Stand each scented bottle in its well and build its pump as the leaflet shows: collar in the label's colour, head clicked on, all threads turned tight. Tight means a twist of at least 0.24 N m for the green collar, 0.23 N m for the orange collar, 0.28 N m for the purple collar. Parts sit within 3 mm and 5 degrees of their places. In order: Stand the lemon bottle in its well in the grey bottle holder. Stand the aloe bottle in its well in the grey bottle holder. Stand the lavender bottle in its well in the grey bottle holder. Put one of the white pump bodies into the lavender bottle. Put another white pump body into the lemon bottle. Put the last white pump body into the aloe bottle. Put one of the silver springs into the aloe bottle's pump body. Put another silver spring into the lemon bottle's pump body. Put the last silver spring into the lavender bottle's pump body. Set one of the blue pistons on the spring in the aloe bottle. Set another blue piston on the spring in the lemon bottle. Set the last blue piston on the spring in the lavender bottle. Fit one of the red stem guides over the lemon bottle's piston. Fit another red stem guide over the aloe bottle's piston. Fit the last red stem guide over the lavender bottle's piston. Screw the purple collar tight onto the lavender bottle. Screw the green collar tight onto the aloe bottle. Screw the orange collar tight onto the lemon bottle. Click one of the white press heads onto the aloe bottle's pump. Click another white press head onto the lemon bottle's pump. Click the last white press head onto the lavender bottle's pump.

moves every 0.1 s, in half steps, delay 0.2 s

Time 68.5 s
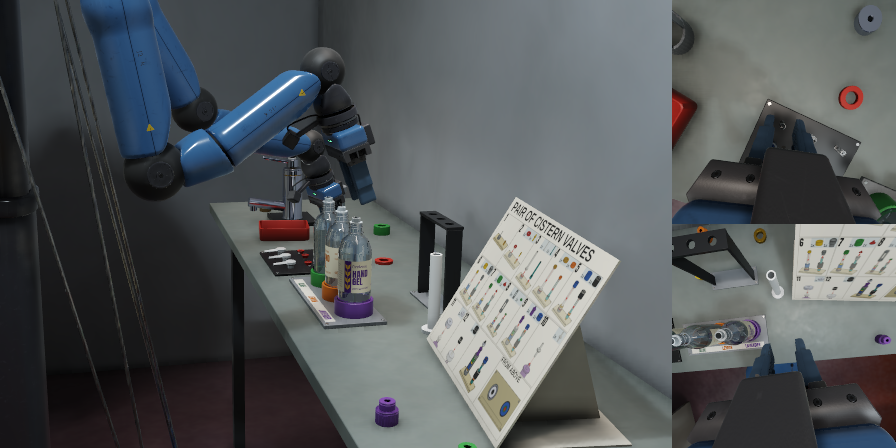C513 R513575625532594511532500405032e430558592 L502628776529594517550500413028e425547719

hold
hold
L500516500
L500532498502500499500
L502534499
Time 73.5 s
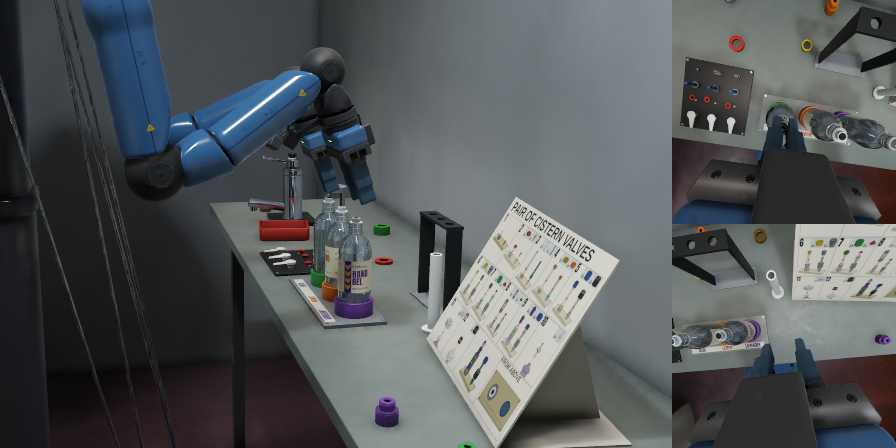C513 R513575625532594511532500405032e430558592 L499588707533594509526500404009e404558693

hold
L500504500
L500508500500500500515
hold
hold
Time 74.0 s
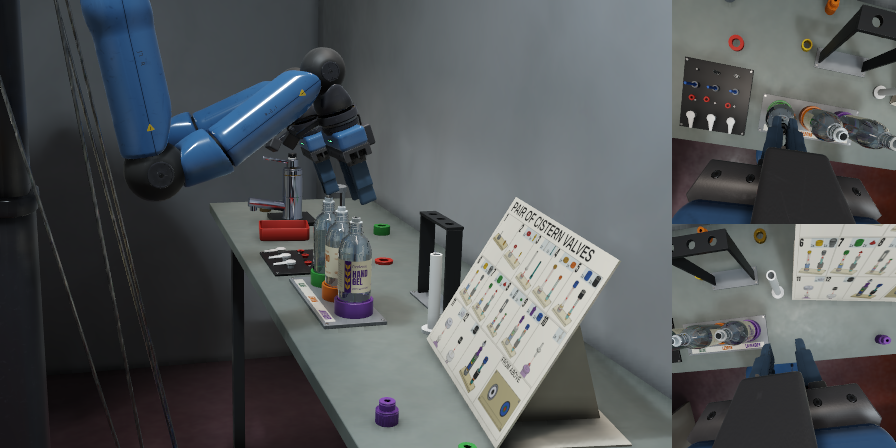C513 R513575625532594511532500405032e430558592 L499589707533594509526500403009e404558693

hold
L500498502
L500486506
L500474515500500500504
L499480535
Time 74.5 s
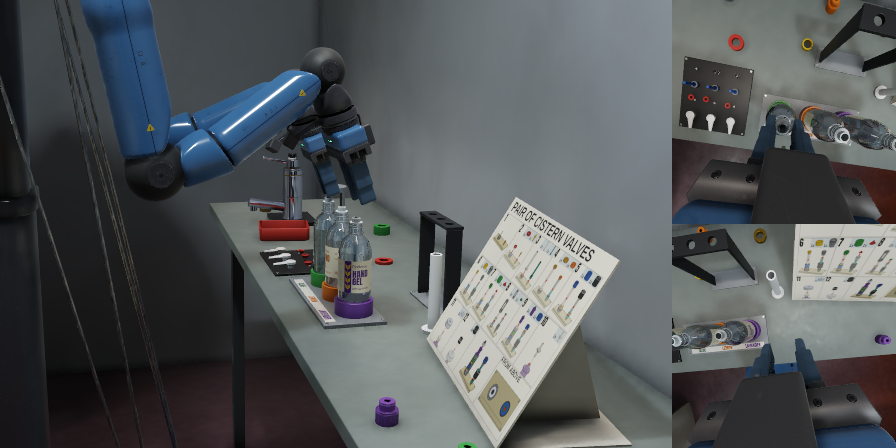C513 R513575625532594511532500405032e430558592 L499588708533594509526500403024e404558693

L501494554
L502516573
L501534585
L499544586
L501546585
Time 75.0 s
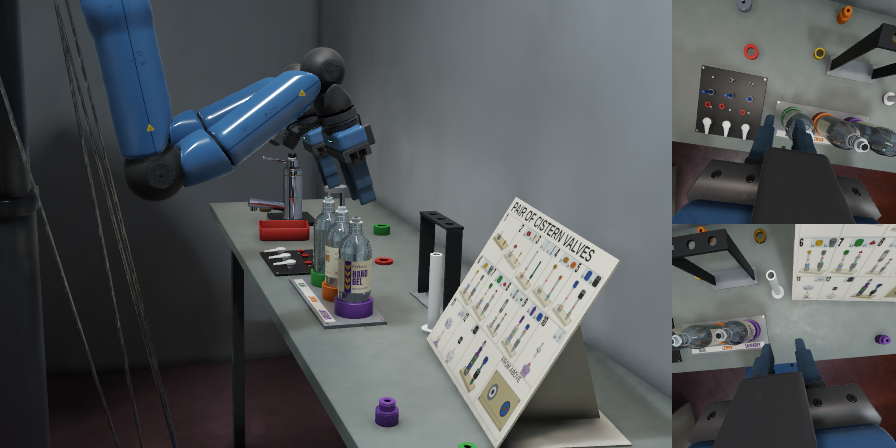C513 R513575625532594511532500405032e430558592 L499589724533594509526500403028e407557697

L501548585
L502550583
L505554580
L508560574
L512568565
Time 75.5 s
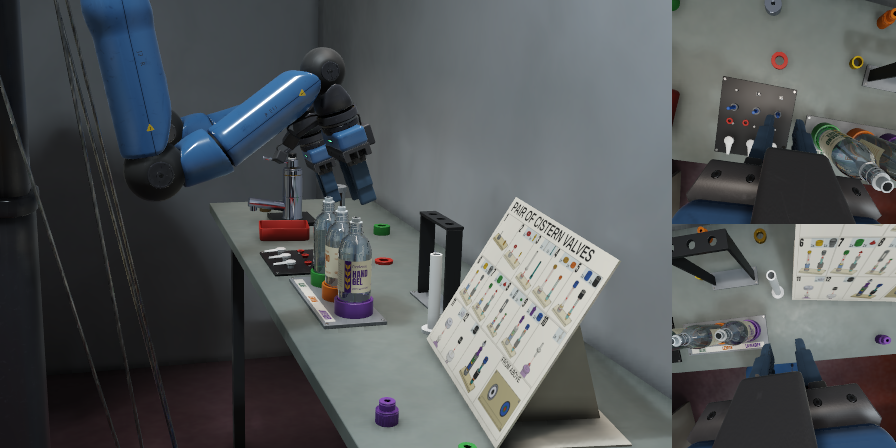C513 R513575625532594511532500405032e430558592 L500603747533594508526500403028e411556703

L518574552
L522574536
L520570526
L515552514
L511532505
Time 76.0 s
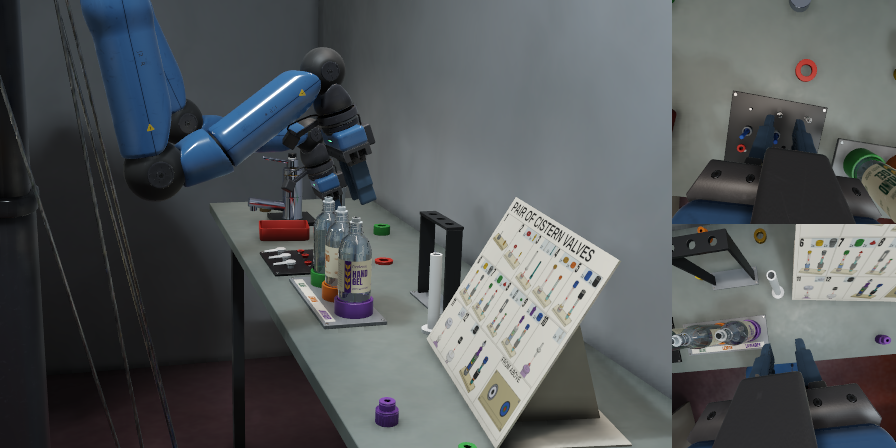C513 R513575625532594511532500405032e430558592 L505623761533594508526500403028e420551712

hold
L500502498
hold
hold
hold
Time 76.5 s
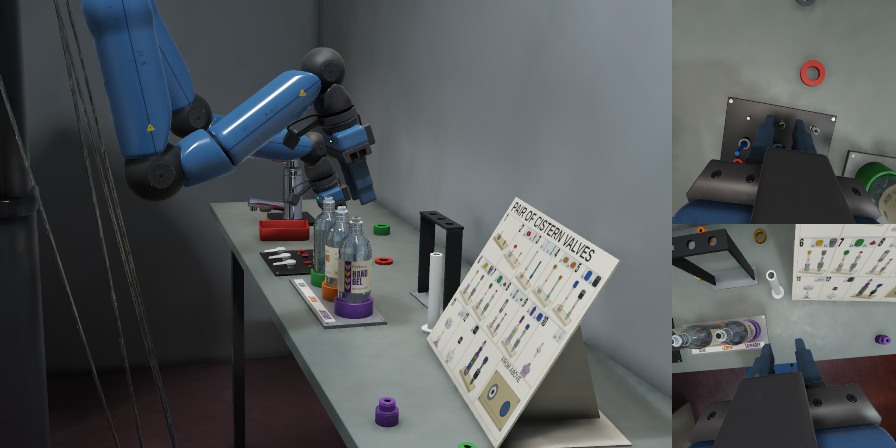C513 R513575625532594511532500405032e430558592 L506627761533594509526500403028e423550714

L502516500
L502532500
L502534500
L500528500
L498516500
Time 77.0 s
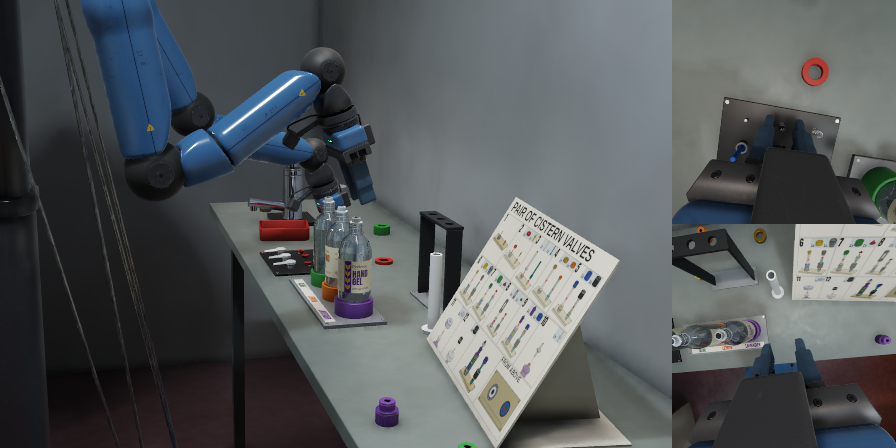C513 R513575625532594511532500405032e430558592 L506633761533594509526500403028e425549715

hold
hold
L500500500500500500472
L500500500
hold
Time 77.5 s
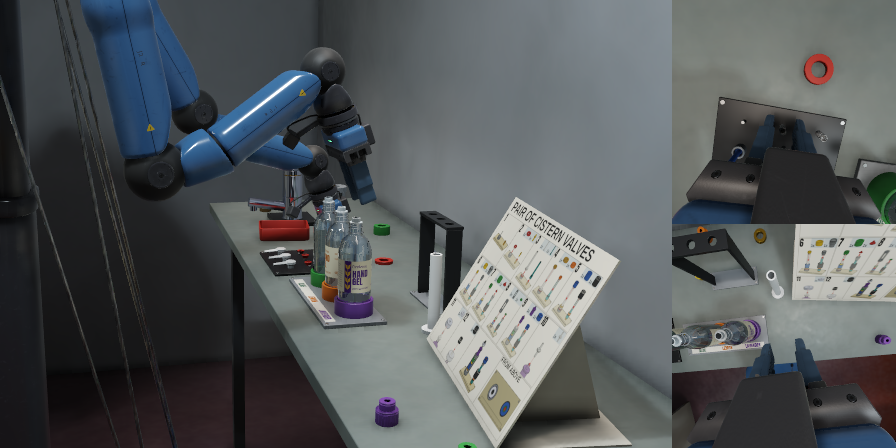C513 R513575625532594511532500405032e430558592 L506635761533594509526500403028e426548716

hold
hold
hold
hold
hold
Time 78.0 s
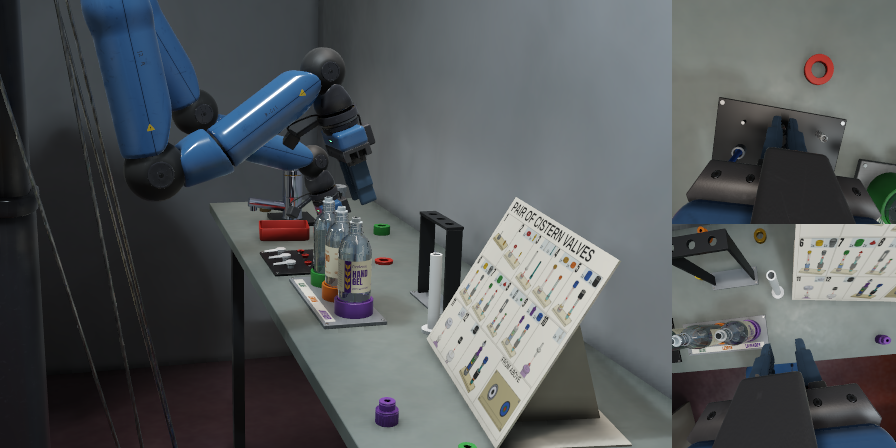C513 R513575625532594511532500405032e430558592 L506635761533594509526500403009e426548716

L500496498
L500482498
L503464495
L511446480
L518436461
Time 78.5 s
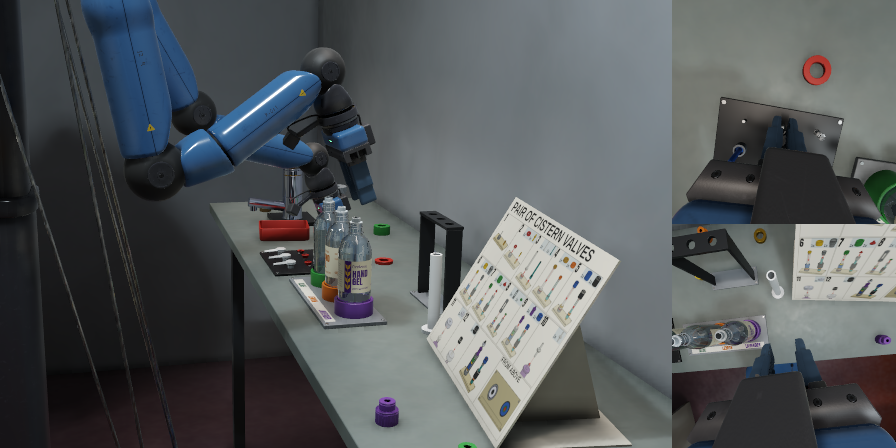C513 R513575625532594511532500405032e430558592 L507631761533594509526500403009e424549714

L528436445
L536444431
L540448424
L537452421
L533452418
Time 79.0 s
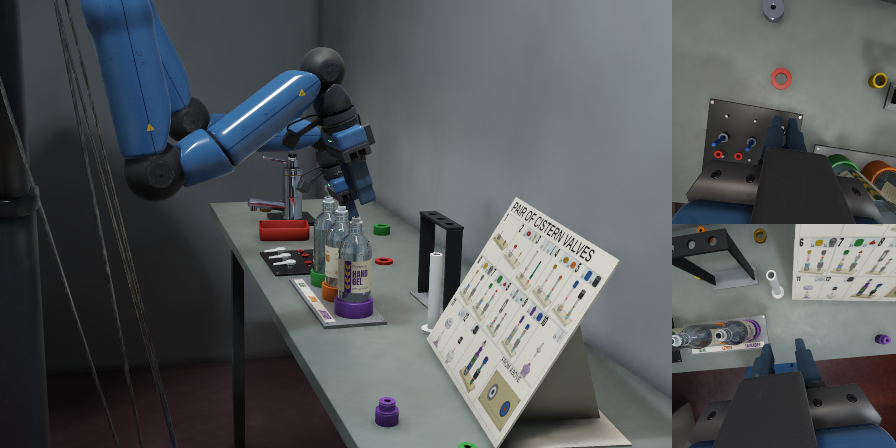C513 R513575625532594511532500405032e430558592 L515615745533594509526500404009e423551707

L528450414
L518448414
L505450415
L495450414
L487450414
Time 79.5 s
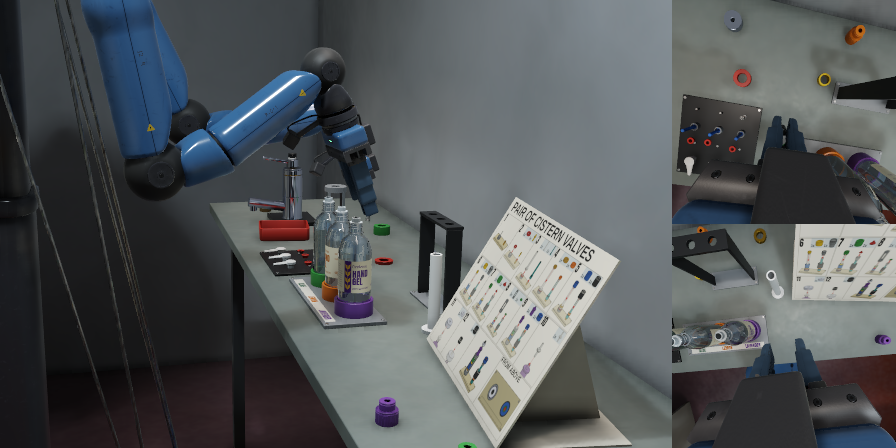C513 R513575625532594511532500405032e430558592 L521601722533594509526500404009e423552699

L476450416
L469450418
L463452418
L460456422
L464468429
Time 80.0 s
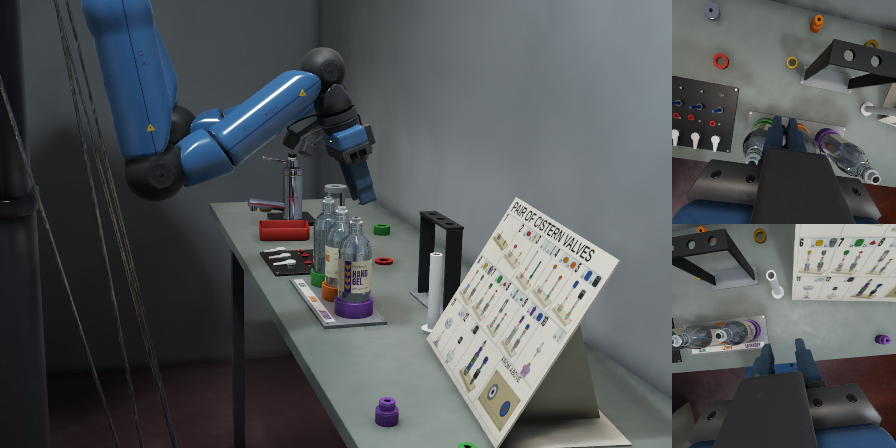C513 R513575625532594511532500405032e430558592 L514587698533594509526500404009e418555692

L470480441
L477492459
L487500476
L497502489
hold
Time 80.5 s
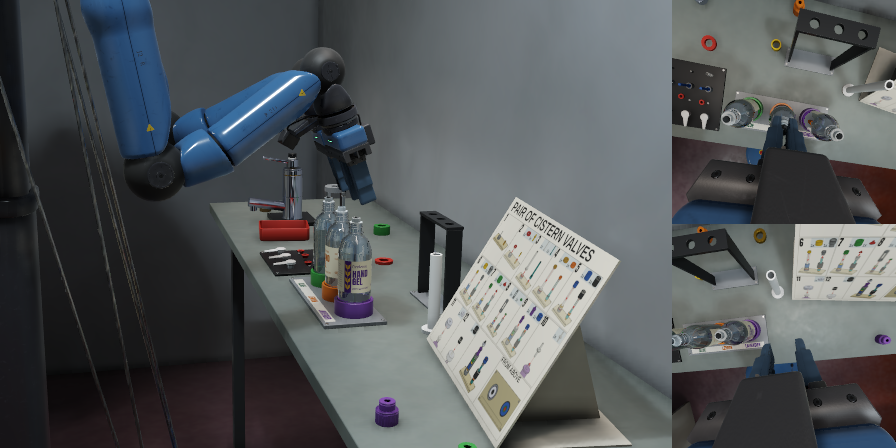C513 R513575625532594511532500405032e430558592 L506582684533594509526500403009e413556688

hold
L500500500
hold
hold
hold
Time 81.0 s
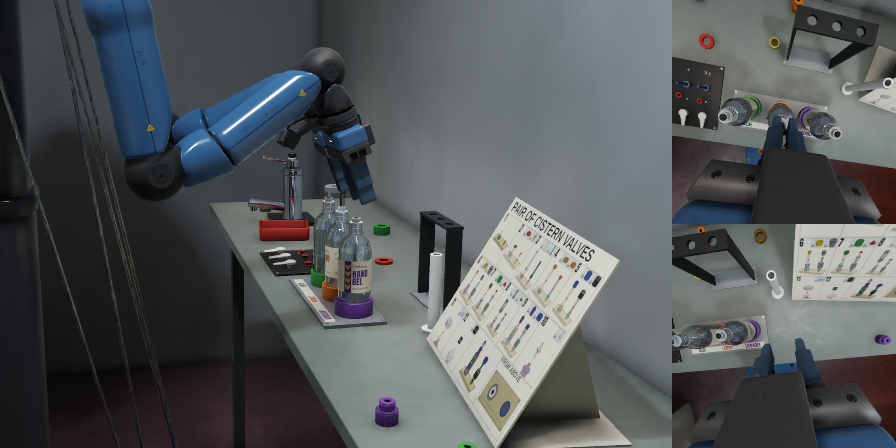C513 R513575625532594511532500405032e430558592 L506582684533594509526500403009e413556688

L498514501
L496526501
L496526499500500498500
L498518500
L500510500
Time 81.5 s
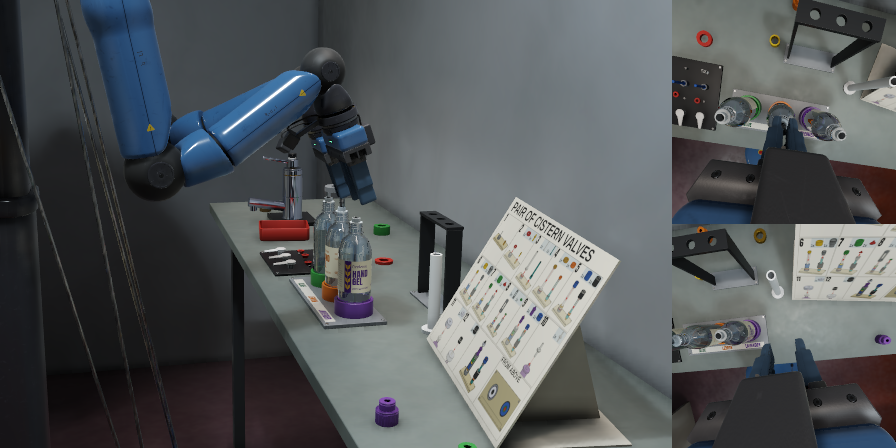C513 R513575625532594511532500405032e430558592 L506587684533594509526500403009e411557688

hold
hold
hold
L500502500
L500506500500500500515
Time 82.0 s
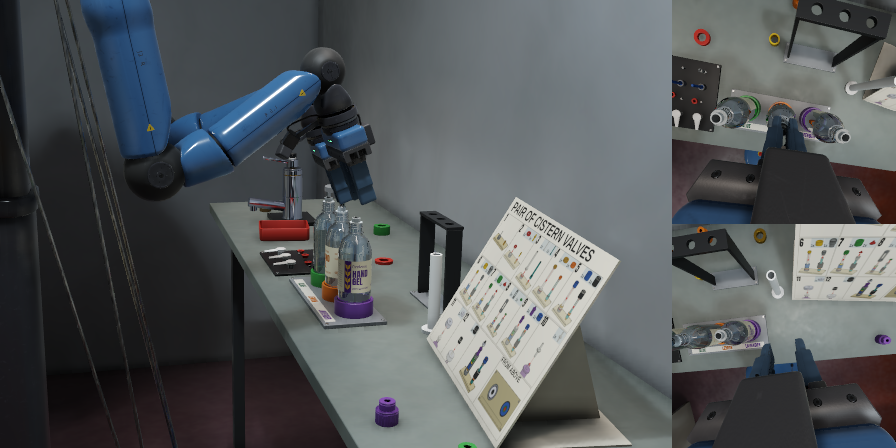C513 R513575625532594511532500405032e430558592 L506588684533594509526500403009e410557688

hold
L498502500
hold
L500500500
hold
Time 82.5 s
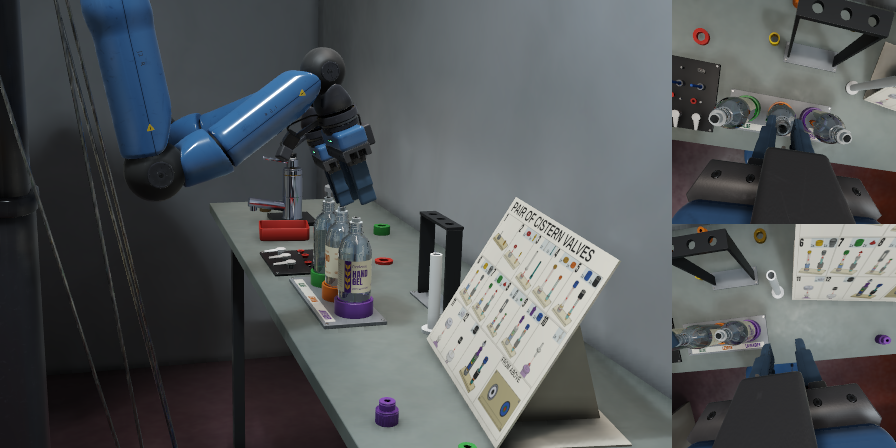C513 R513575625532594511532500405032e430558592 L506589684533594509526500403024e410557688

R500500498 L500498500
R503500488 L503486505
R506500475 L509474513500500500504
R511498455 L522478528
R515500440 L532492545
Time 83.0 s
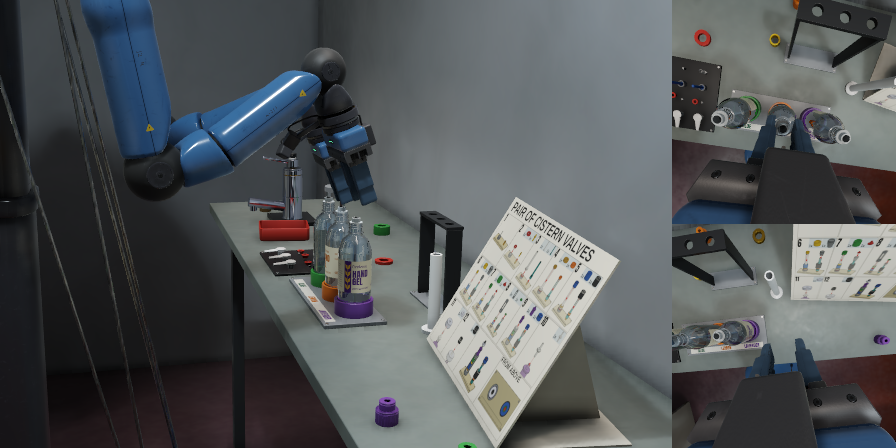C513 R514575622532594511532500405032e429558592 L507586685533594509526500403024e412557689

R516500436 L541516558
R515500442 L549534568
R510500459 L547544574
R506500475 L540548578
L527548579
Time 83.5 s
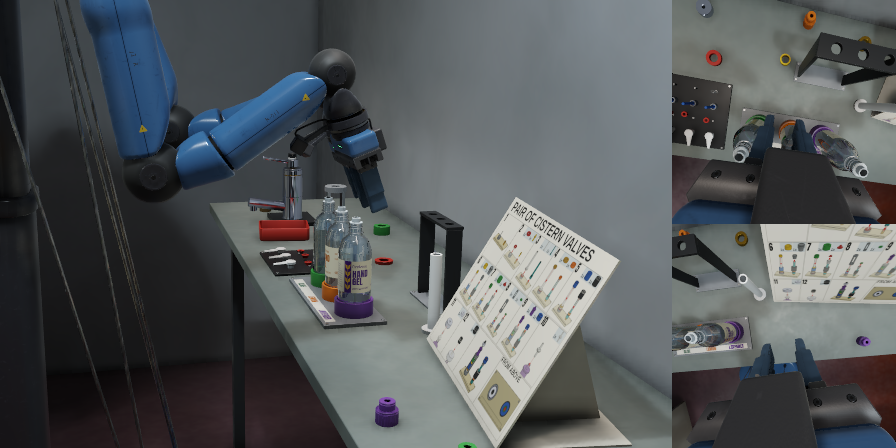C513 R518575607532594511532500405032e430559589 L518592701533594509526500403028e421554693

L516550583
L502550583
L488550581
L475548580
R500500498 L467548580
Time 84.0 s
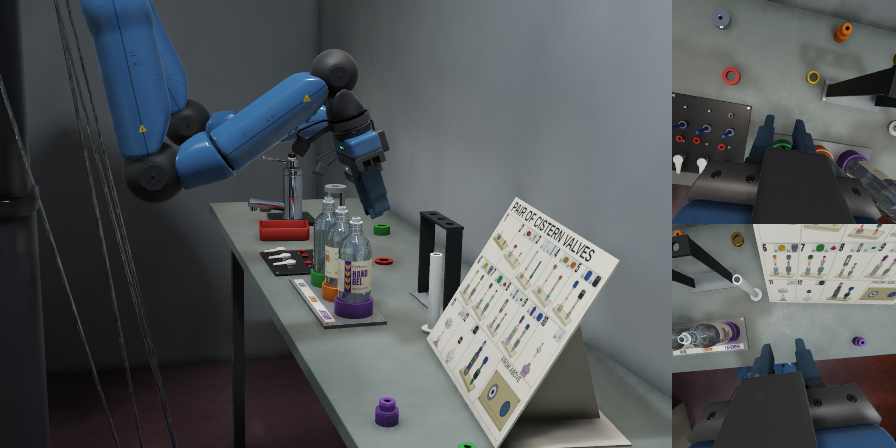C513 R518575606532594511532500405032e430559589 L521606724533594509526500403028e424552700

L462548575
L461550571
L469554558
L477556544502500500500
L485544525
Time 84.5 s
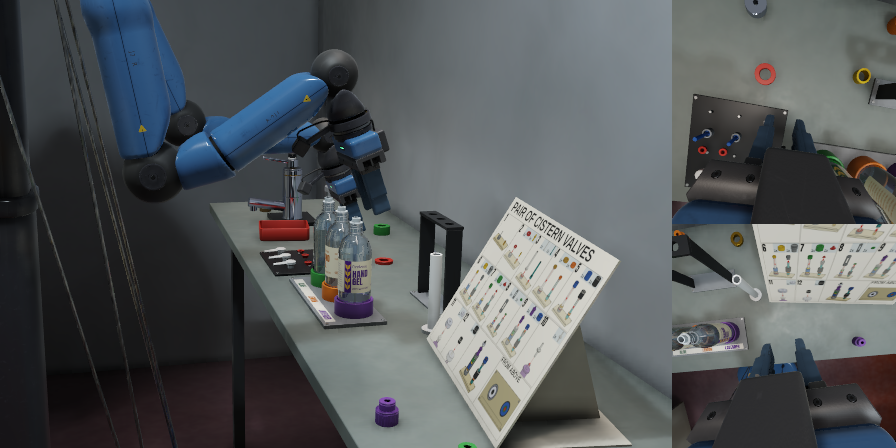C513 R518576606532594511532500405032e430559589 L512620744533594509526500403028e421552706

L493528511
L497514503
hold
hold
hold
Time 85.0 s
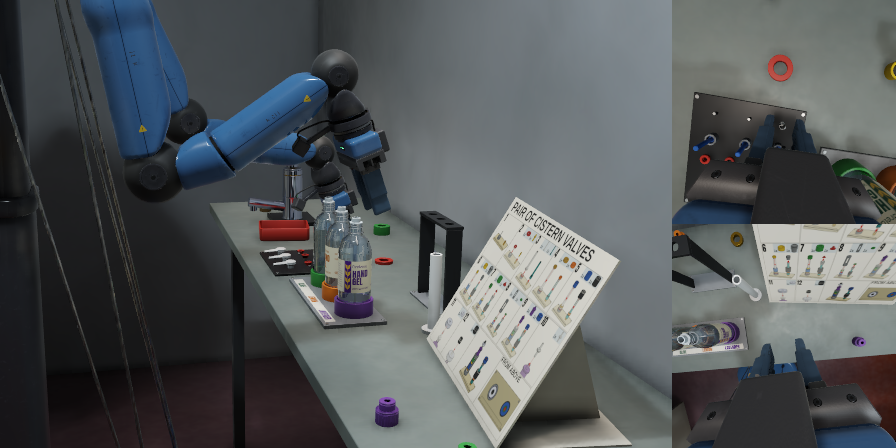C513 R518576606532594511532500405032e430558589 L510627748533594509526500403028e421552707

hold
L500516498
L502532499498500500500
L502534499
L500528500
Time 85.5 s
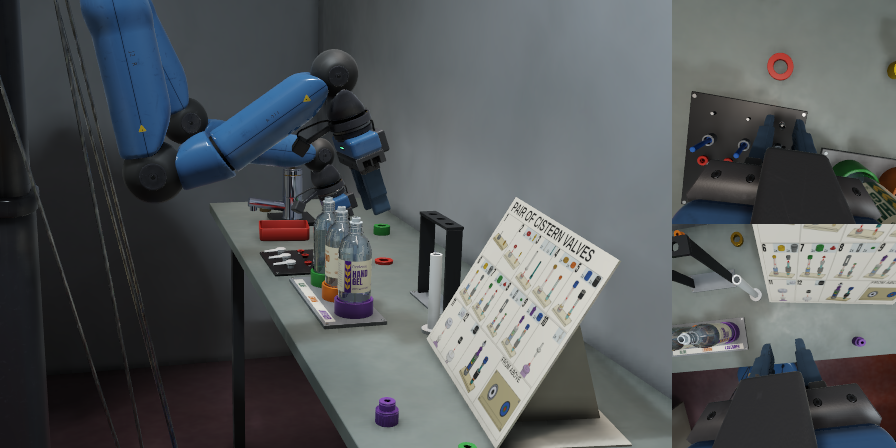C513 R518576606532594511532500405032e430559589 L510631747533594509526500403028e423551708

L500516500
hold
hold
L498500500500500500472
L498500500
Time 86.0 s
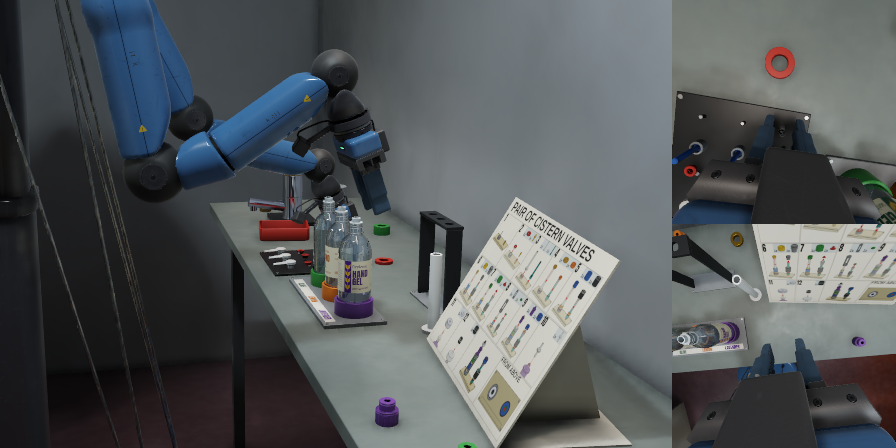C513 R518576606532594511532500405032e430558589 L510635747533594509526500403028e424551709

hold
hold
hold
hold
L500496500
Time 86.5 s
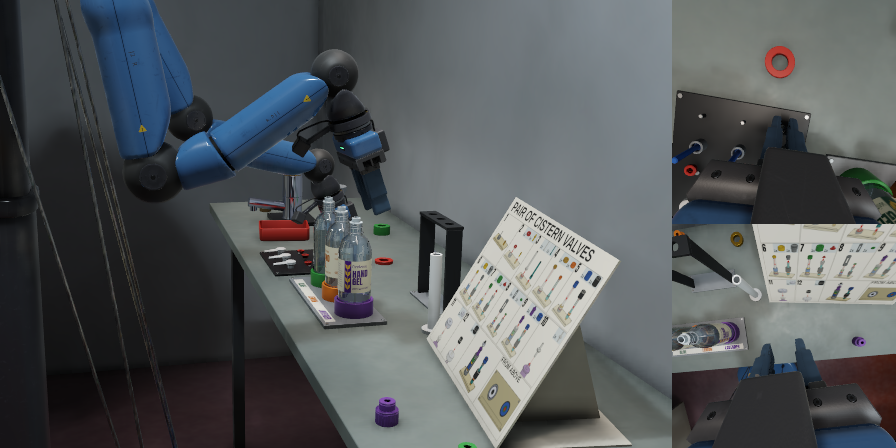C513 R518576606532594511532500405032e430558589 L510635747533594509526500403009e424551709

L500480498
L501462496
L504438491
L509422482
L517416467
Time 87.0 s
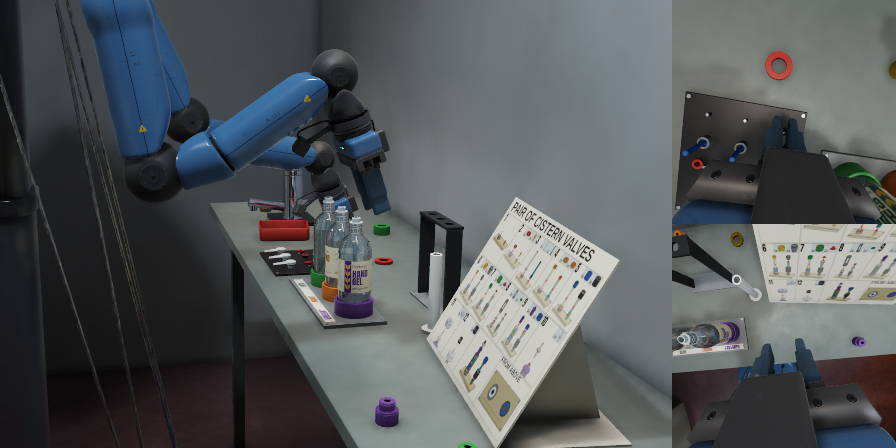C513 R518576606532594511532500405032e430559589 L511627746534594509526500403009e421552707

L523420452
L531432436
L538444425
L540454417
L538460415
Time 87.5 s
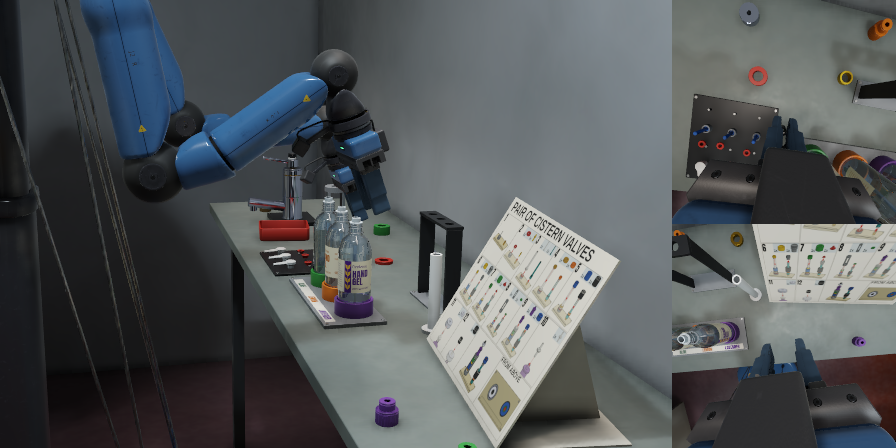C513 R518576606532594511532500405032e430559589 L518607732534594509526500403009e422553702

L533462411
L526464407
L516464405
L508464405
L497464404
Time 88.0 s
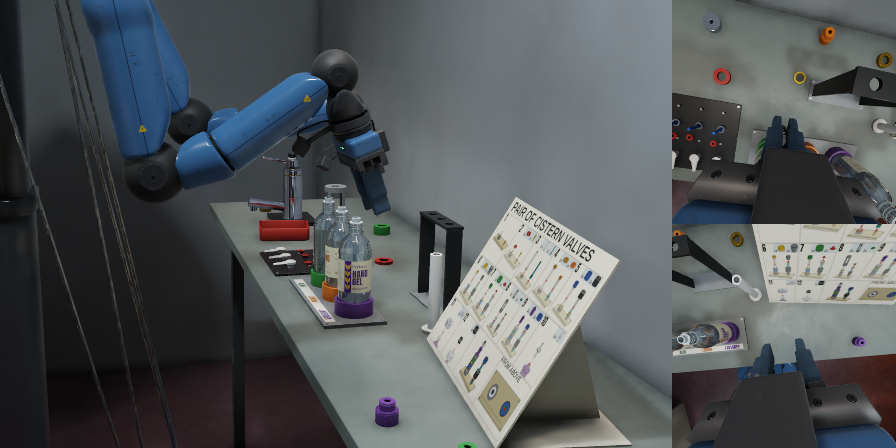C513 R518576606532594511532500405032e430558589 L525596707533594509526500403009e427551694

L487464406
L479464406
L472466408
L465466409
L463468412
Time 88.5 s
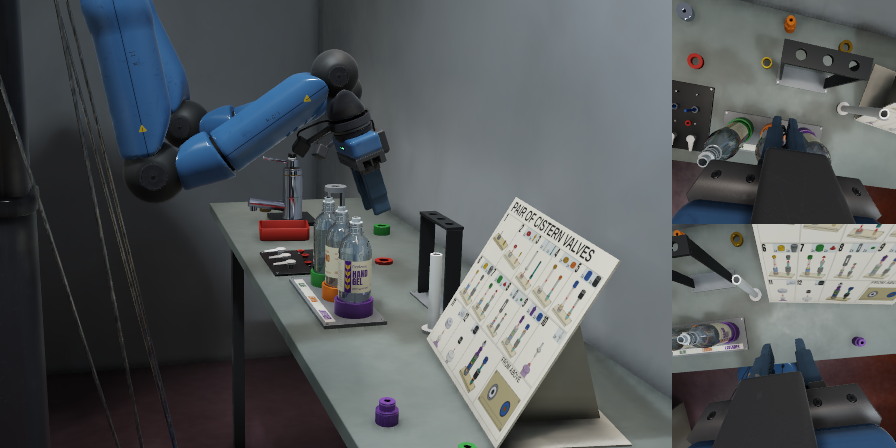C513 R518576606532594511532500405032e430558589 L521586681534594509526500403009e425552686

L466478421
L472490433
L481500454
L490506475
L496504491
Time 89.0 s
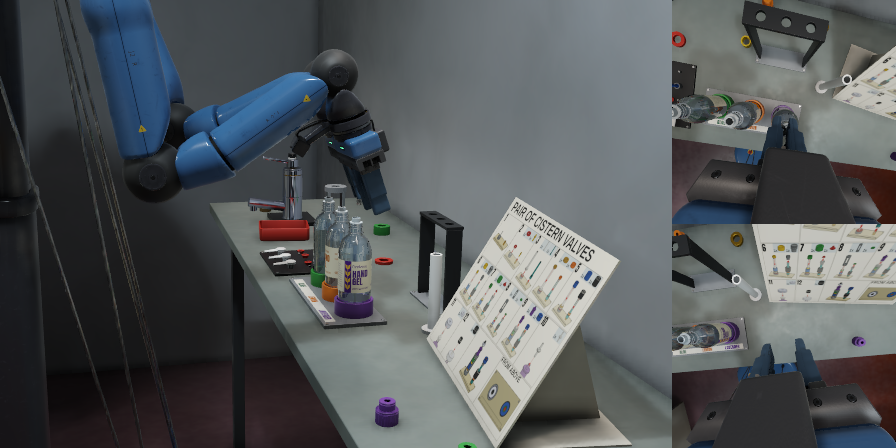C513 R518576606532594511532500405032e430558589 L513581661534594509526500403009e422553680

L499502498
hold
hold
hold
hold
